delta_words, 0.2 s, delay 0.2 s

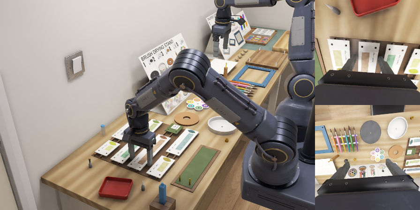R 280 520 1447, 0 100 0, -51 0 -86, 110. L -77 769 978, 0 100 0, -86 0 51, 67. Camera 790, -1 48 87, 100 2 0

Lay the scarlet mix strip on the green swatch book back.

R right 0 tipaway 0 L right 0 tipaway 0 close 40
